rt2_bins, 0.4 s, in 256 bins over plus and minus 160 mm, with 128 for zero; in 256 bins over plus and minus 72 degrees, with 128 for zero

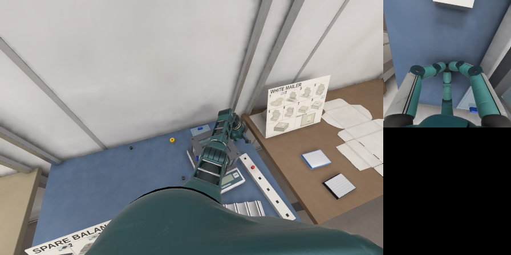R 465 -383 18, 0 1 -100, 25 97 1, 10, tips 0 -13 152, 11 6 152, -13 7 152. Base. Camera 100 -23 781, 56 -18 -81, -30 -95 0

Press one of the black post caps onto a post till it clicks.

0 128 128 142 128 128 128 255 128 128 128 128 128 128 128 128 128 128 128 128
